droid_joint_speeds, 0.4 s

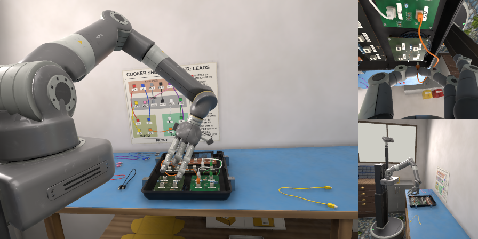R joints -23 57 -48 106 -98 -89 -53, 488 -25 118, -31 38 -87, -90 -42 13, 1, tips 0 -14 158, 30 95 176, 0 10 161, -30 94 177. Torso joints 885. Base. Camera -128 -424 437, 85 50 -19, 49 -87 -8

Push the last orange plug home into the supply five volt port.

[0.04, 0.22, 0.14, -0.02, 0.18, 0.05, -0.13, 1.00, 0.000, -0.002, 0.003, 0.000, -0.005, 0.000, 0.000, 0.005, 0.003, 0.000, 0.000, 0.000, 0.001, 0.000, 0.000, 0.000]
